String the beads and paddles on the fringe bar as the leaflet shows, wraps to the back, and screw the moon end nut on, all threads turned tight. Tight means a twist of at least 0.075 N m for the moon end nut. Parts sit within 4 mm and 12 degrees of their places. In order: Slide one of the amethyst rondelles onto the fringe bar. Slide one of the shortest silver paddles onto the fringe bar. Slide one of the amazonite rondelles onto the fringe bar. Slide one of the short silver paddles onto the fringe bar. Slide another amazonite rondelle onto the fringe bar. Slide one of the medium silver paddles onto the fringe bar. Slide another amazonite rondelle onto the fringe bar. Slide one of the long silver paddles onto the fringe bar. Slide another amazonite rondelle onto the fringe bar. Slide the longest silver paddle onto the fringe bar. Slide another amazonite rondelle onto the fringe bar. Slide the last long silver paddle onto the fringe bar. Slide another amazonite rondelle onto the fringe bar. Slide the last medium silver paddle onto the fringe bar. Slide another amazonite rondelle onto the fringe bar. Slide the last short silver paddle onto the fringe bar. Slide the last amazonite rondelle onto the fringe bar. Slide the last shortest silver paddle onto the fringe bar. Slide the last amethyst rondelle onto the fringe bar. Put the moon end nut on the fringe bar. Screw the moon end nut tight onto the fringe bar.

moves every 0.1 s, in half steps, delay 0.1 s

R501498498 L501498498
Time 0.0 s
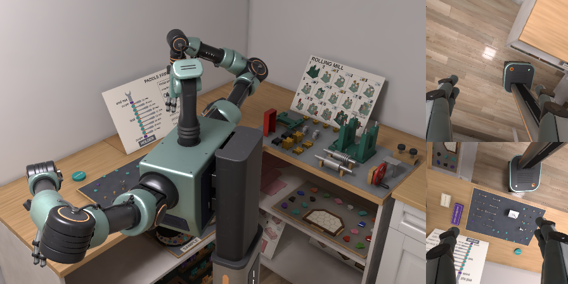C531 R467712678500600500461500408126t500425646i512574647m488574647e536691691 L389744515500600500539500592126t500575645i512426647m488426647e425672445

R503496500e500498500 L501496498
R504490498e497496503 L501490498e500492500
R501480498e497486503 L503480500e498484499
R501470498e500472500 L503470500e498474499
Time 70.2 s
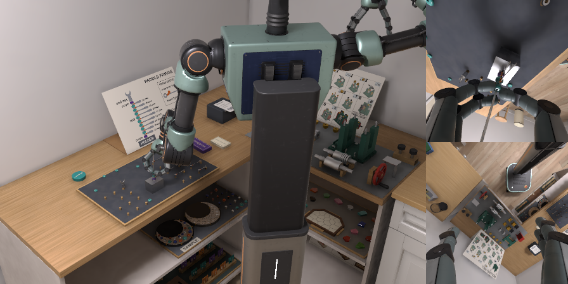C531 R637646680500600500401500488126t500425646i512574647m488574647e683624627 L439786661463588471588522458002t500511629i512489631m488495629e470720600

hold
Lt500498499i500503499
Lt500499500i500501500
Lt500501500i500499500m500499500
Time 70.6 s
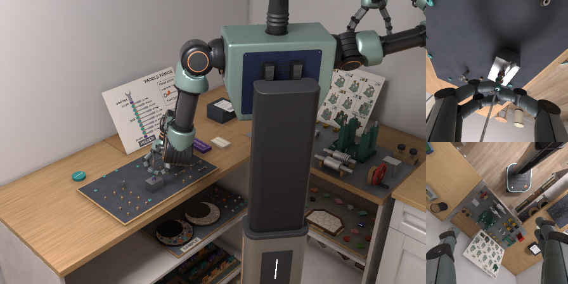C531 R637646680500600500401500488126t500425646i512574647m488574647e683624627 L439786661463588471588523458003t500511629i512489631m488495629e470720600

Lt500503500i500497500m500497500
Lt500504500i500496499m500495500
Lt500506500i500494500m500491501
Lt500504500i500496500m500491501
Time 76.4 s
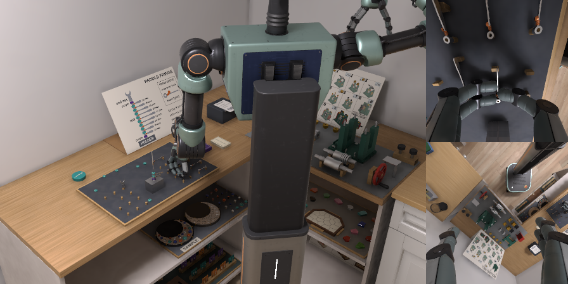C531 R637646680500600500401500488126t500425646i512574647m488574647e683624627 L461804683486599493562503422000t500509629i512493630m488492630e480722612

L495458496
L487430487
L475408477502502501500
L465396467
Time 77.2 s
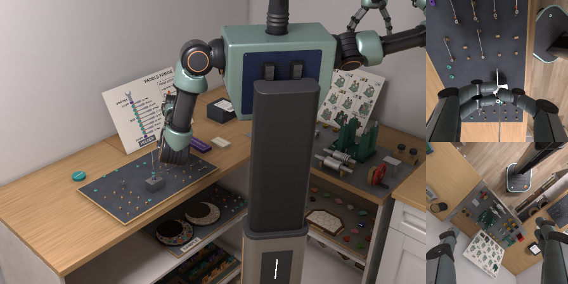C531 R637646680500600500401500488126t500425646i512574647m488574647e683624627 L452772674485599496560506420000t500509629i512493630m488492630e467719598

L450422454500502500500
L459450459500502500500
L467478468500502500500
L482496480
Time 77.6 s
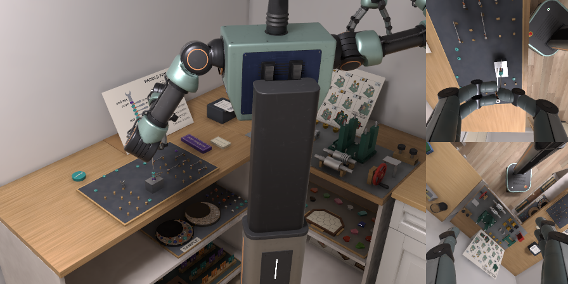C531 R637646680500600500401500488126t500425646i512574647m488574647e683624627 L443759667484599497559507419000t500509629i512493630m488492630e443707590

L494502492
hold
hold
hold
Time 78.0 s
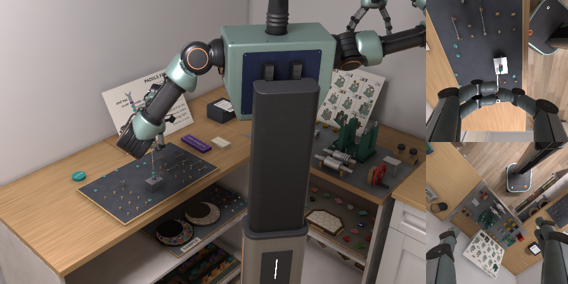C531 R637646680500600500401500488126t500425646i512574647m488574647e683624627 L441759664484599497559507419000t500509629i512493630m488492630e438703588

hold
hold
L500508497
L500518497
L500524497499500502500
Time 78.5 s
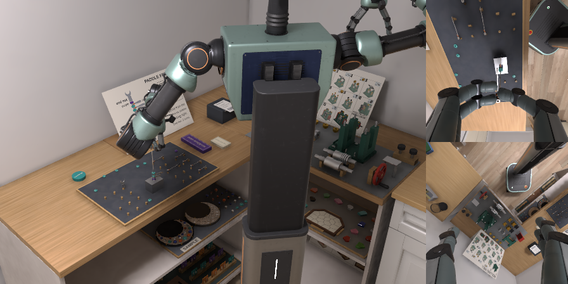C531 R637646680500600500401500488126t500425646i512574647m488574647e683624627 L441759664484599497559507419000t500509629i512493630m488492630e438703588

L501532498497500503500
L500554500494500511500
L498574499490498515500
L503582497490498515500
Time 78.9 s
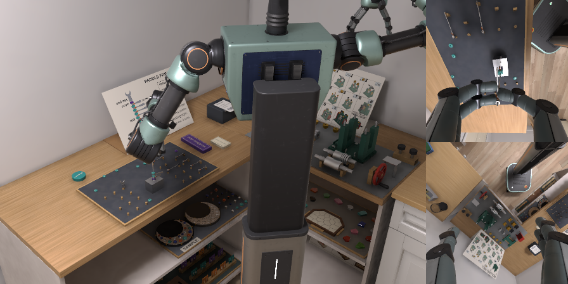C531 R637646680500600500401500488126t500425646i512574647m488574647e683624627 L441767664481598495558507419000t500509629i512493630m488492630e447709588

L501578498494500511500
L501564498i500502499m500502499
L498544499
L497524497500500500500t500499500i500502500
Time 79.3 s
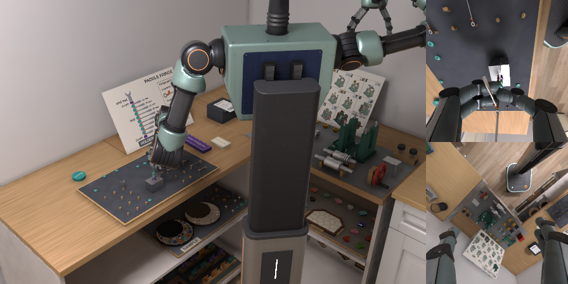C531 R637646680500600500401500488126t500425646i512574647m488574647e683624627 L441783664474596489559507419000t500507628i512495629m488494629e462717592

L497510497m500501500
hold
Lm500501500
Lt500499499m500501500
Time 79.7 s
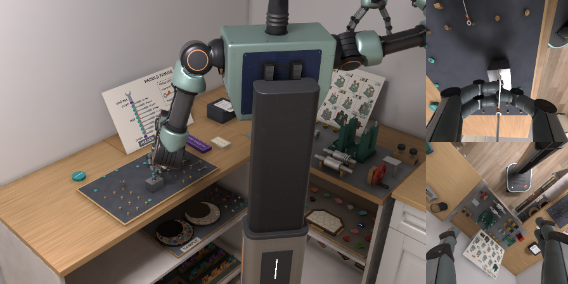C531 R637646680500600500401500488126t500425646i512574647m488574647e683624627 L441787664474596489559506419000t500507628i512496630m488495629e463717593

hold
Lm500501500
Lt500499500
Lt500502500i500497500m500498500
Lt500506501i500492501m500493501
Lt500509502i500490501m500490501
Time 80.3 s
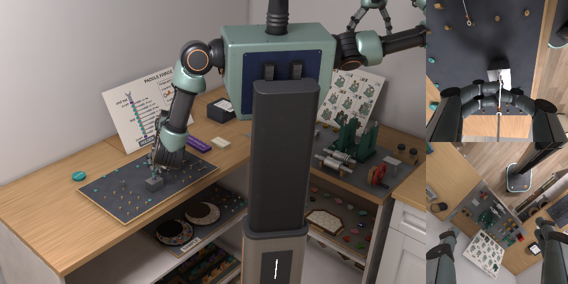C531 R637646680500600500401500488126t500425646i512574647m488574647e683624627 L441787664474596489559506419000t500508628i512495630m488495629e463717593

hold
Lt500504501
hold
hold
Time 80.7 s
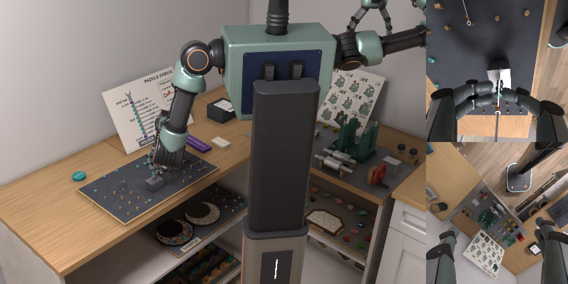C531 R637646680500600500401500488126t500425646i512574647m488574647e683624627 L441787664474596489559506419012t500515630i512486631m488486630e463717593

hold
hold
hold
L500490497499502502500
L500480497497502503500
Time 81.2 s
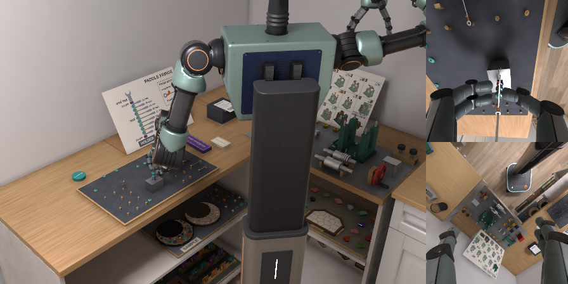C531 R637646680500600500401500488126t500425646i512574647m488574647e683624627 L441787664474596489559506419013t500516630i512486631m488485630e463717593

L500476497497504503500
L500478497499504504500
L500486497
L500494497499500502500
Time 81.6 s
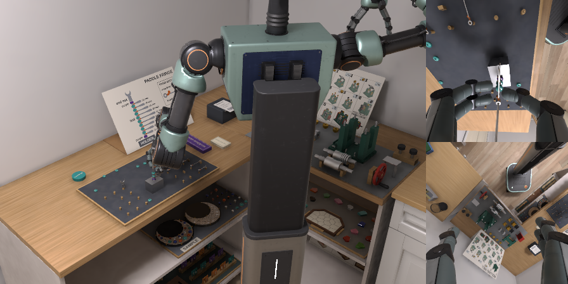C531 R637646680500600500401500488126t500425646i512574647m488574647e683624627 L441782664471595488556507418013t500516630i512486631m488485630e464717592

hold
Lt500495500i500504500m500504500
Lt500494500i500505500m500505500
Li500505500m500505500
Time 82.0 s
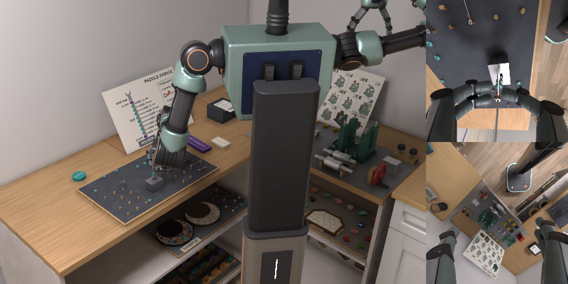C531 R637646680500600500401500488126t500425646i512574647m488574647e683624627 L441782664471595488556507418012t500515630i512486631m488486630e464717592

Lt500496500i500505500m500505500
Lt500497500i500505500m500505500
Lt500496500i500505500m500505500
Lt500500499i500501499m500501499
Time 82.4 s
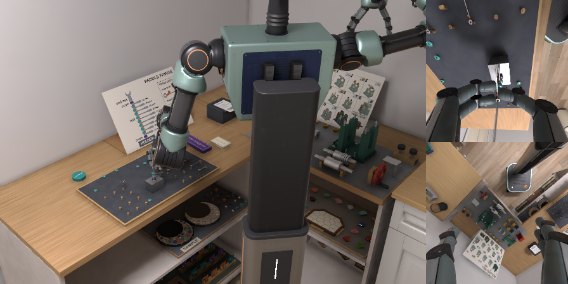C531 R637646680500600500401500488126t500425646i512574647m488574647e683624627 L441782664471595488556507418000t500509630i512492631m488492631e464717592

Lt500498497i500502498m500501498
L498500499501500498500
L498500499504500495500t500496498i500503499m500503499
L498498499505500494500
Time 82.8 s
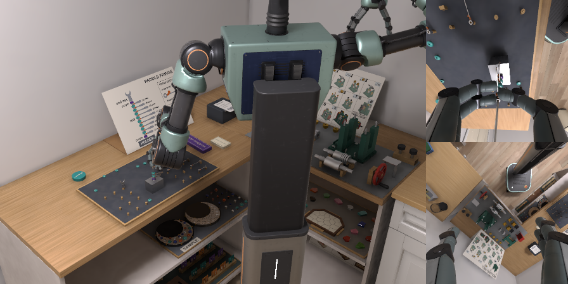C531 R637646680500600500401500488126t500425646i512574647m488574647e683624627 L441782664471595488556507418000t500509629i512493631m488492630e464717592

L500498497506500492500
L500500497506500489500i500503498
L500508497
L500518497501500498500
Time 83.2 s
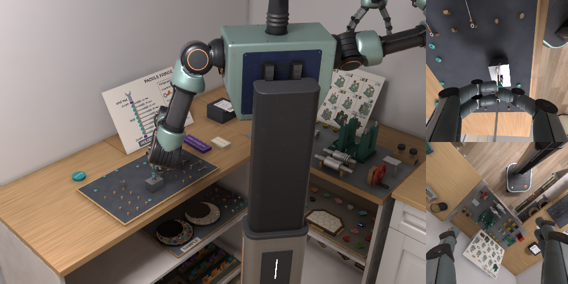C531 R637646680500600500401500488126t500425646i512574647m488574647e683624627 L441782664476597492557507418000t500509629i512493631m488492631e460716590

L501522498500500503500
L500518500497500503500t500498499i500502499m500502499
L500510500t500499500i500501500m500501500
Lt500501500i500499500m500499500
